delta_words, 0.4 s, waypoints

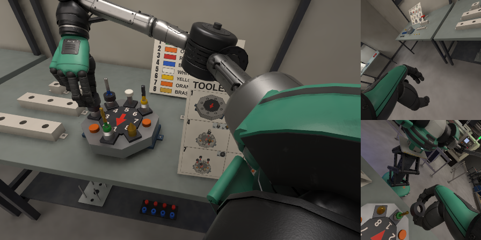R -210 271 377, 1 100 0, 10 0 -99, 34, tips 15 21 124, 24 69 125, 7 71 126, -10 43 56, -22 41 51. L -576 218 -144, 0 100 -2, 78 -1 -62, 43, tips 15 -17 125, 24 -76 125, 6 -76 125, -10 -41 66, -22 -39 59. Base. Head -51 38. Camera 510, 5 66 75, 100 -8 0

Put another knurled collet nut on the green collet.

R right 14 down 52 away 10 tipaway 1 tipleft 1 close 15t501518496i499491498m500491497r500500500l500500501 L right 0t500500500m500500500r500500500l501500500 B500500500
